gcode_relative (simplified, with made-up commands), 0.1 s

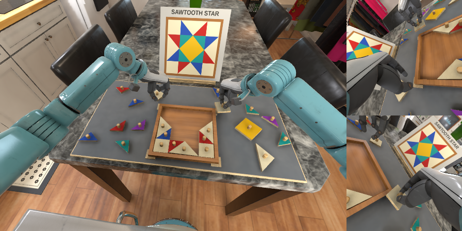R 546 -128 988, 2 1 -100, 90 44 2, 1, tips 15 35 124, 17 56 125, 7 45 62. L 559 120 980, -1 0 -100, -61 79 0, 11, tips 15 -29 124, 15 -65 125, 6 -44 74. Base. Camera 124 10 1417, 62 8 -78, 13 -99 0

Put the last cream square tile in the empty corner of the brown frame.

T1 G91 G1 X-6.7 Y15.6 Z-0.9 A-0.1 B0.0 C-1.8 S0.0
T2 G91 G1 X13.5 Y5.8 Z-1.3 A0.0 B0.2 C-0.7 S11.1
